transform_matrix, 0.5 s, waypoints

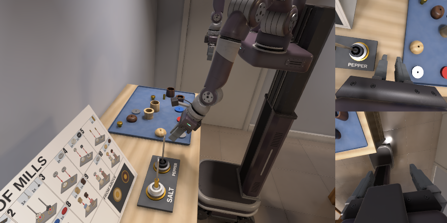R 266 -211 1064, 0 0 -100, 0 -100 0, 94. L 388 452 927, 50 -2 -87, -4 -100 0, 23. Base. Camera 347 1103 1431, 9 -85 -52, -98 -16 8
right matrix: 1.000 0.001 -0.002 0.266 0.001 -1.000 0.003 -0.211 -0.002 -0.003 -1.000 1.064; gripper: 0.094
left matrix: 0.867 -0.044 0.497 0.388 -0.038 -0.999 -0.022 0.452 0.497 0.001 -0.868 0.927; gripper: 0.023
base: 0.000 0.000 0.000

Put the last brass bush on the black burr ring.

right matrix: 1.000 0.001 -0.002 0.266 0.001 -1.000 0.005 -0.212 -0.002 -0.005 -1.000 1.064
left matrix: 0.806 -0.375 0.459 0.420 -0.322 -0.927 -0.191 0.323 0.497 0.006 -0.868 0.925
